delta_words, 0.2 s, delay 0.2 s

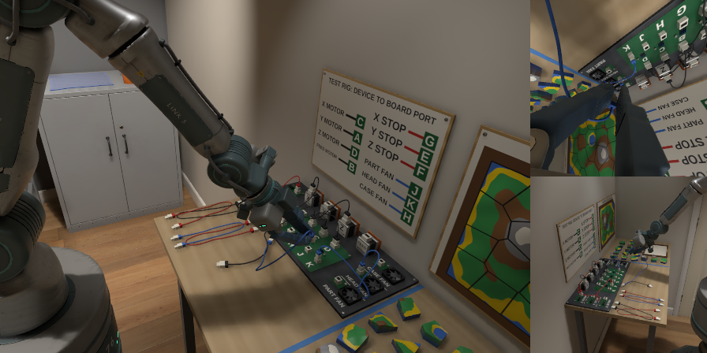R 112 478 605, 65 75 13, 28 -39 88, 9. Base. Camera 628, 2 49 87, 100 -5 0

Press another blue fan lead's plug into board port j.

R right 3 down 11 away 20 tipnear 6 ccw 11 tipleft 3 close 9 B500500500
